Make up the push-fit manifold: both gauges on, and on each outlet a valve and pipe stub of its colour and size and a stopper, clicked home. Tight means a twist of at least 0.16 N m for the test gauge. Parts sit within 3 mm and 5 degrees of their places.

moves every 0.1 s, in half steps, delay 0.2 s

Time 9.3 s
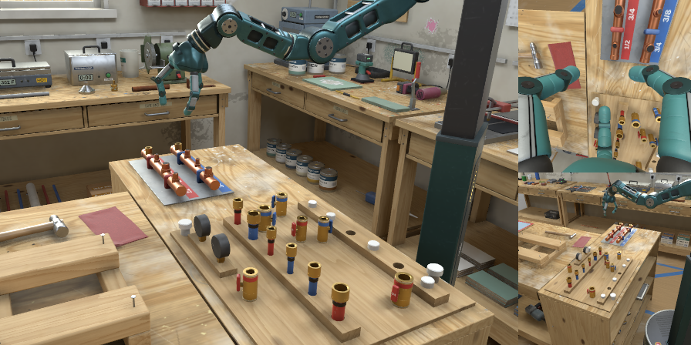C522 R450582569479598500598521502072t500455652i538522653m462522653e541546593

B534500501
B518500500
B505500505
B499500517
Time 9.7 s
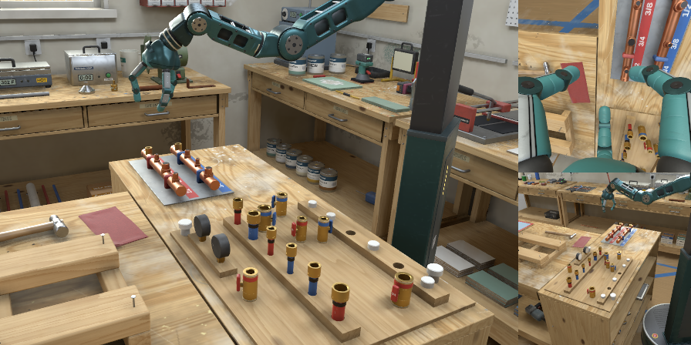C522 R434583578480598499598520502072t500455652i538522653m462522653e524546603

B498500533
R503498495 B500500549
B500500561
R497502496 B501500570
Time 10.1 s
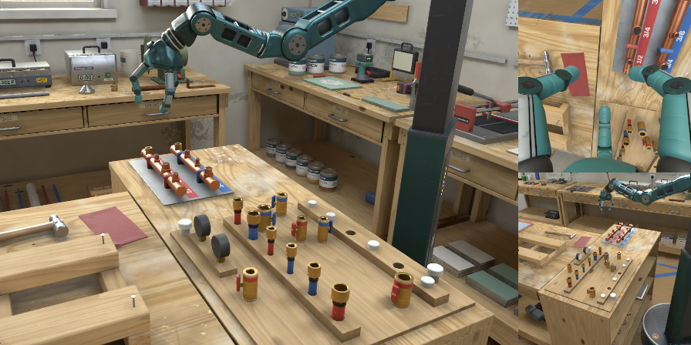C522 R438582567479598498597521508072t500455652i538522653m462522653e524546600

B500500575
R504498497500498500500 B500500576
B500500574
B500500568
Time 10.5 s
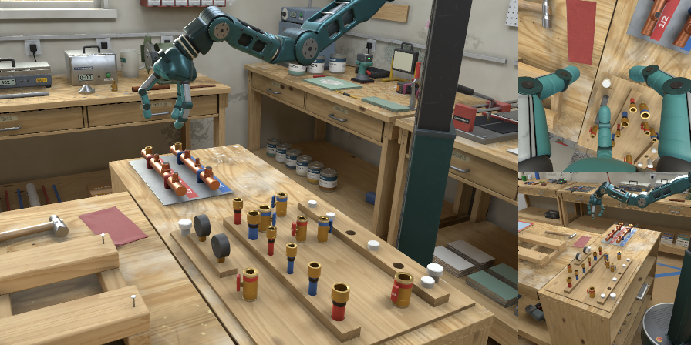C522 R452583534480598494594520528072t500455652i538522653m462522653e530546584

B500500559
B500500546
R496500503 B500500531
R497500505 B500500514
